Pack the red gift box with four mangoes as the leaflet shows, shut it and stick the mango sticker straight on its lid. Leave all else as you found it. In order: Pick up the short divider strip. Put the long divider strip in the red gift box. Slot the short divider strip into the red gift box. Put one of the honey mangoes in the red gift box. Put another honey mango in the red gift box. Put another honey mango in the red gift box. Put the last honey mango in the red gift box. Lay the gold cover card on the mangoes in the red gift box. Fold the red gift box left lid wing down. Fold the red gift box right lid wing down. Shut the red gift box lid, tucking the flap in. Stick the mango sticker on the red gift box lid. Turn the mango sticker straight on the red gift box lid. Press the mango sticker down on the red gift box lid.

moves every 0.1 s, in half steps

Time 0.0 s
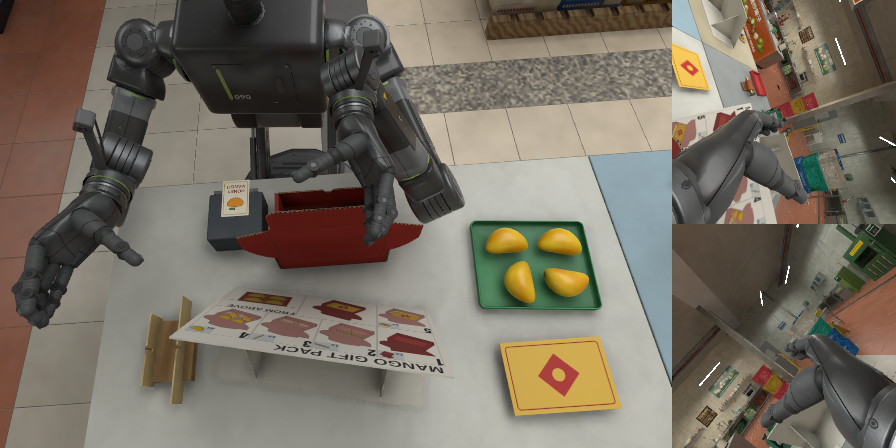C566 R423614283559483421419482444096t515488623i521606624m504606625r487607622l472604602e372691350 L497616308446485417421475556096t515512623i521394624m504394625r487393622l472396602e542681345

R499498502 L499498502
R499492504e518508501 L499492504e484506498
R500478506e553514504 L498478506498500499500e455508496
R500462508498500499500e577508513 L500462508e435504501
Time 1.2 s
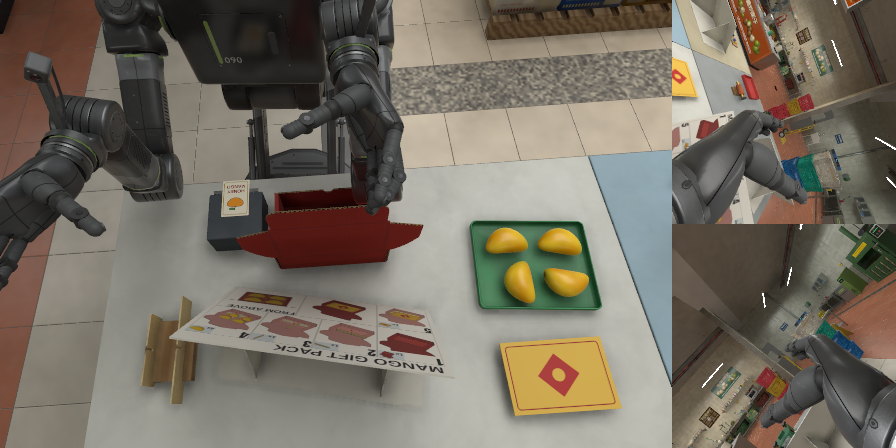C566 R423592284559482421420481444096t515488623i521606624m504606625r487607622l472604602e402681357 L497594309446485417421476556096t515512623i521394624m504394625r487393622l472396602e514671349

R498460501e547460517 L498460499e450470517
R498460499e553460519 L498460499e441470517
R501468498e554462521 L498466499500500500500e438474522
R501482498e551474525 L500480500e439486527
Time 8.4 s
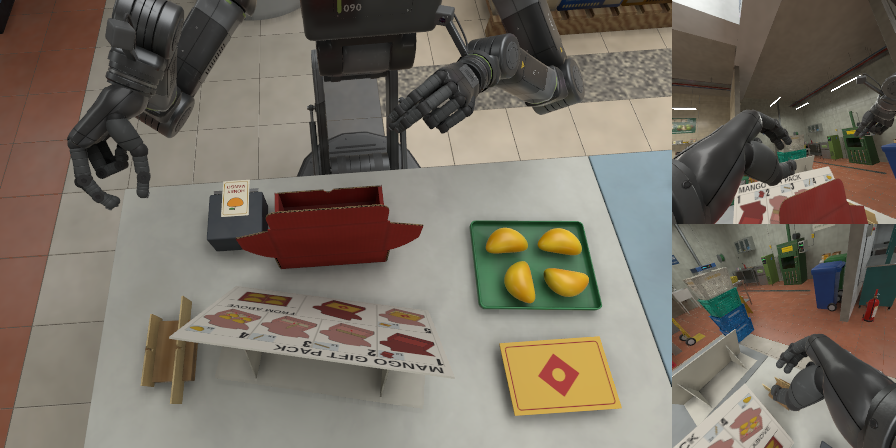C566 R425623315521567429405497470026t515526624i524567626m506567625r490540566l478539560e411658384 L517624346421535450505586551023t515472624i523434625m506434625r490460566l478461560e613678407

R502600473515524510500e504532517 L442540527471516463500
R496608466512522507500e509540521 L442538529471518465500
R489608462509520505500e510542523 L442538529471518465500
R481608461505518504500e513546527 L444538528471516465500
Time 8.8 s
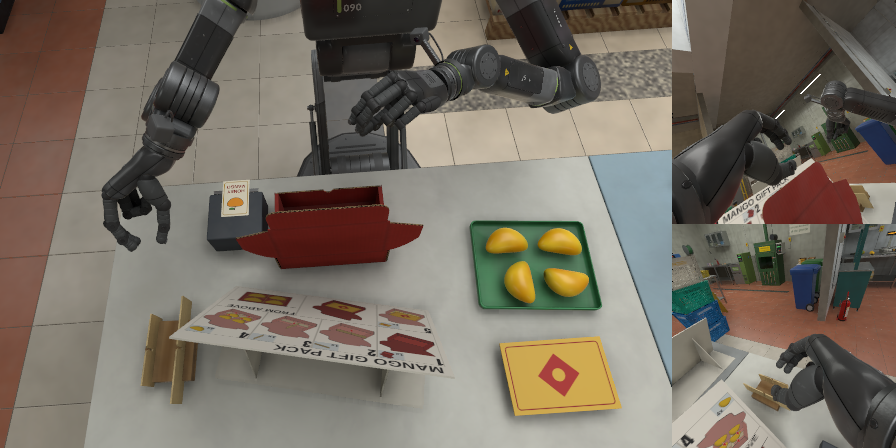C566 R423646307506573432401494485026t515526624i524567626m506567625r490540566l478539560e412666389 L505633351425544450533590529023t515472624i523434625m506434625r490460566l478461560e616672402

R472608461502516505500e517550528 L446540529471516465500
R463606462500514504500e512544530 L446540529468518466500
R457602462497512501500e506534530 L449540527468518466500
R450602462496510500500e502528529 L454538525471516470500
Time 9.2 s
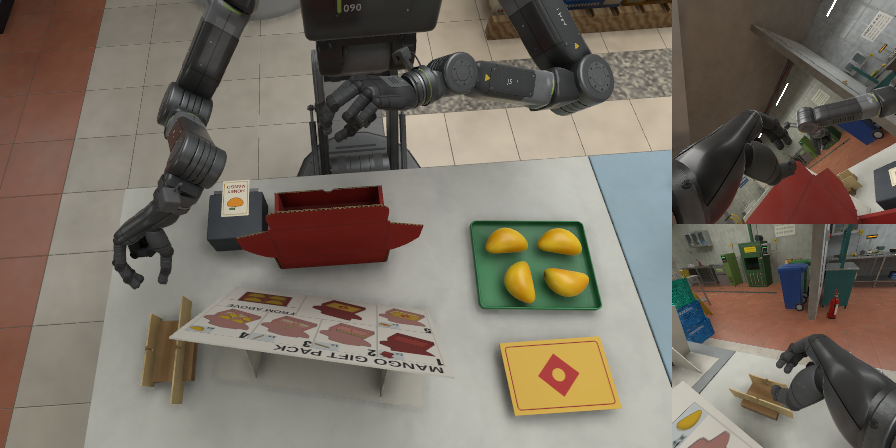C566 R416666300499574433401492493026t515526624i524567626m506567625r490540566l478539560e414675395 L495641356430550448555584507023t515472624i523434625m506434625r490460566l478461560e615663395

R448598463496510500500e502522522 L462532522475512475500
R446596467494510500500e504518517 L472524517483510483500
R448594467494510500500e508516512 L482514513489506489500
R455582472496508500500e511512504 L493506508494504493500
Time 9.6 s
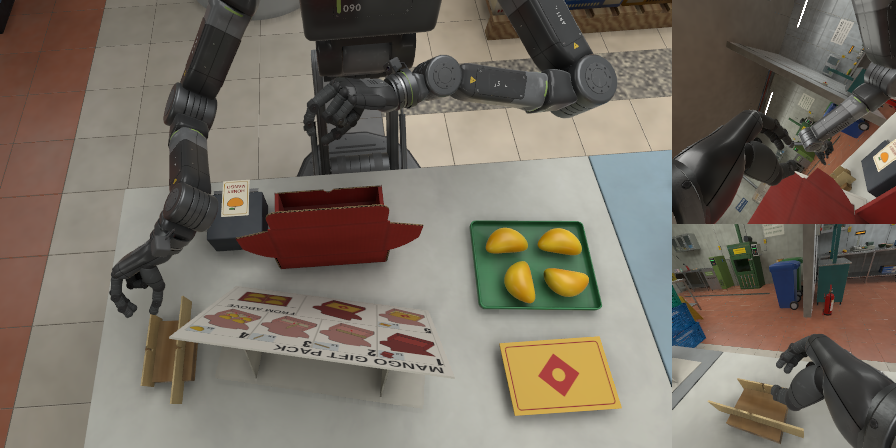C566 R403690291493572431400492502026t515526624i524567626m506567625r490540566l478539560e415679398 L488648359434552446566575491023t515472624i523434625m506434625r490460566l478461560e612659390

R468566477496504500500e511508500
R482544485496502500500
R492528493
R497510497
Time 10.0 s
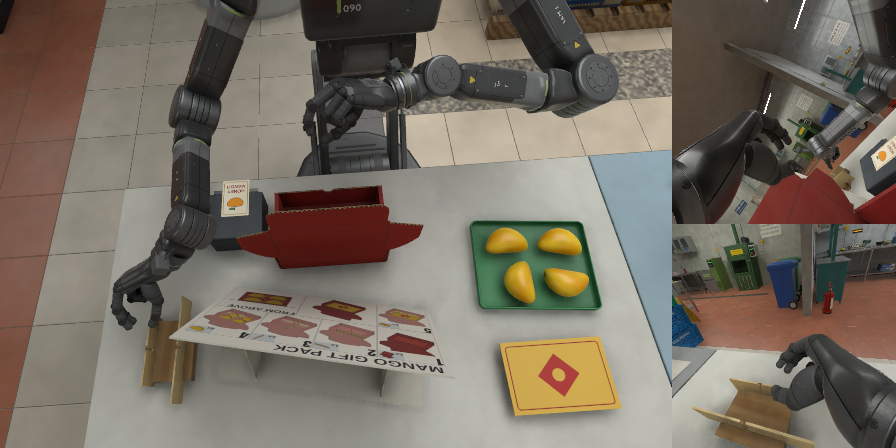C566 R399700288492570429400492503026t515526624i524567626m506567625r490540566l478539560e417681398 L488648359434552446567574491023t515472624i523434625m506434625r490460566l478461560e612658389

hold
hold
hold
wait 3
R503492503 L504496506
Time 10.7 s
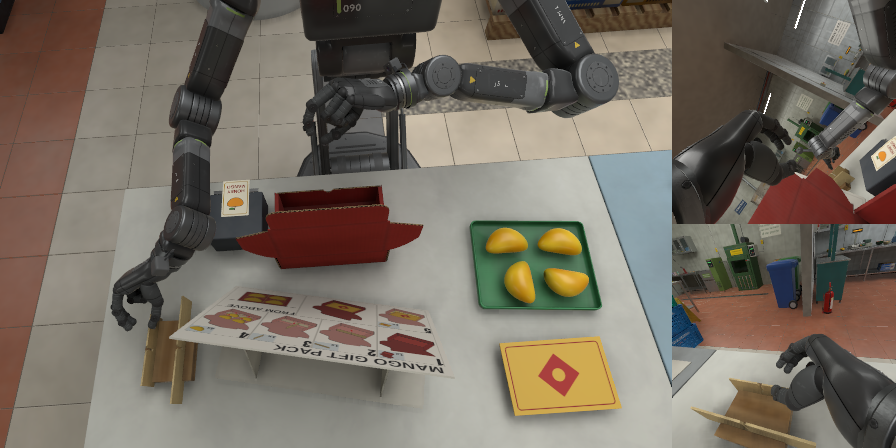C566 R399699287492570429400492503026t515526624i524567626m506567625r490540566l478539560e418681398 L488648359434552446567574491023t515472624i523434625m506434625r490460566l478461560e612658389

hold
hold
hold
R501502503
R502508501500502500500
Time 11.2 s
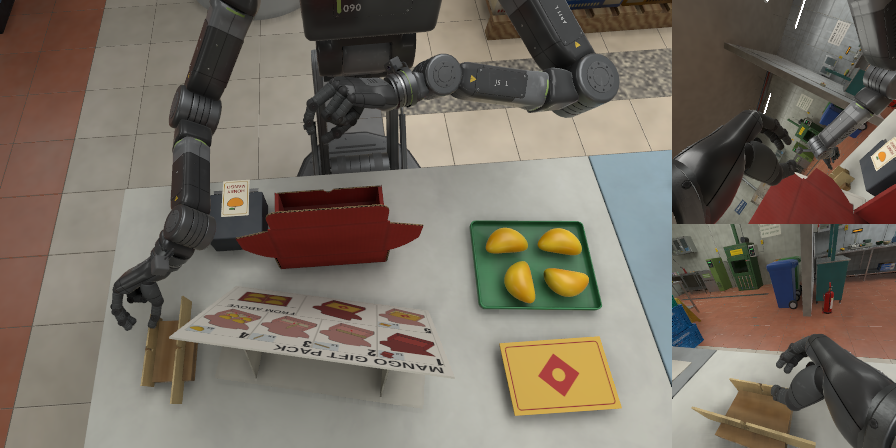C566 R399699288492570429400492503026t515526624i524567626m506567625r490540566l478539560e417681398 L488648359434552446567574491023t515472624i523434625m506434625r490460566l478461560e612658389

R504516501
R504520501
R504526501
R502530501
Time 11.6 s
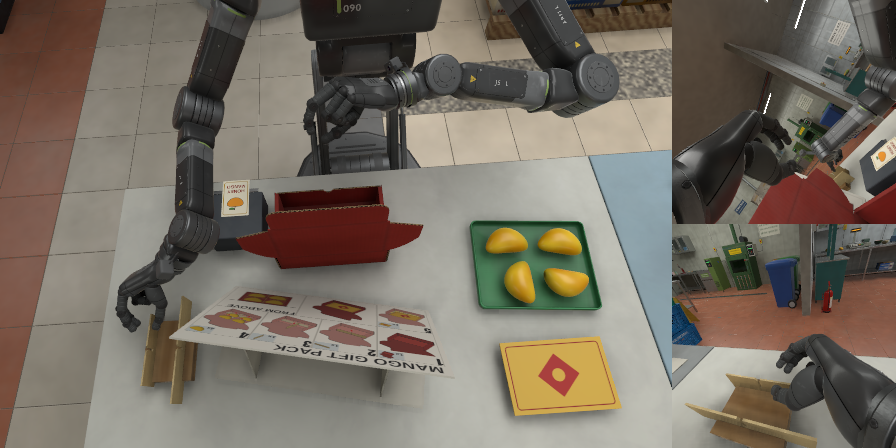C566 R399704287492570429400492504026t515526624i524567626m506567625r490540566l478539560e419682398 L488648359434552446567574491023t515472624i523434625m506434625r490460566l478461560e612658389

R503526499
R502520501499502502500
R502512501
R502508501
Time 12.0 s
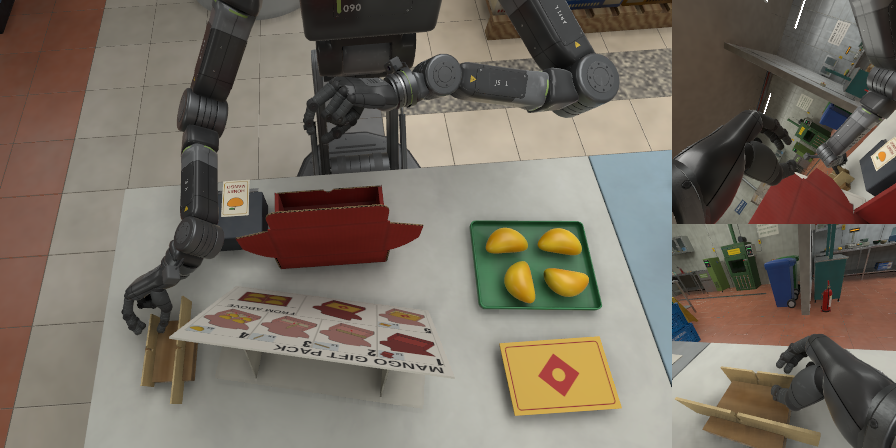C566 R399709287491570429400492505026t515526624i524567626m506567625r490540566l478539560e421683398 L488648359434552446567574491023t515472624i523434625m506434625r490460566l478461560e612658389

hold
hold
hold
Rt500504500i500494500m500495500
hold
